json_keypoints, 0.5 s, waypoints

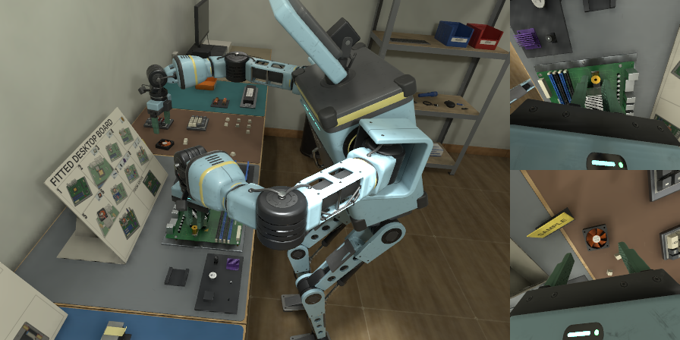R 652 -378 98, 0 0 -100, -40 -92 1, 82. L 518 175 79, 0 0 -100, 85 -53 0, 26. Base. Camera 491 896 764, -15 -81 -57, -99 14 7
{"right": {"points": [652.7, -377.8, 218.1, 672.4, -331.5, 97.8, 632.0, -425.2, 98.4]}, "left": {"points": [517.9, 175.5, 198.6, 537.2, 163.1, 78.6, 498.4, 187.0, 78.5]}, "base": [0.0, 0.0, 0.000]}

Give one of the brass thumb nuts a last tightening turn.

{"right": {"points": [653.1, -377.5, 217.9, 672.7, -331.1, 97.6, 632.2, -424.8, 98.2]}, "left": {"points": [519.8, 172.8, 176.6, 538.5, 161.2, 56.5, 499.7, 185.2, 56.8]}, "base": [-0.1, 0.1, 0.000]}
